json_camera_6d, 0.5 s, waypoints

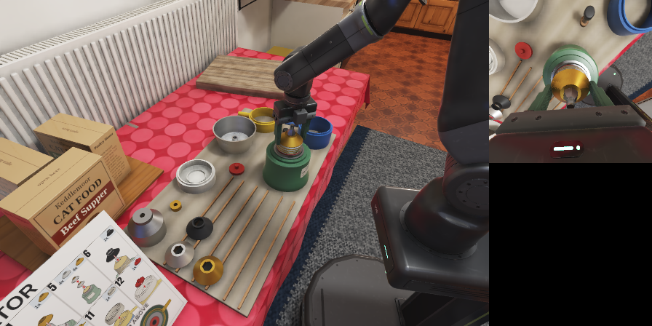R 138 -77 818, 0 72 69, 96 -20 21, 73. Base. Camera 687, 0 -72 -69
{"arm": {"position": [0.138, -0.077, 0.818], "rotation": [-0.293, -0.660, 0.692, 0.956, -0.202, 0.213], "gripper": 0.073}, "base": [0.000, 0.000, 0.000]}

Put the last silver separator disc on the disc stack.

{"arm": {"position": [0.138, -0.081, 0.815], "rotation": [-0.297, -0.659, 0.691, 0.955, -0.204, 0.216], "gripper": 0.088}, "base": [0.000, 0.000, 0.000]}
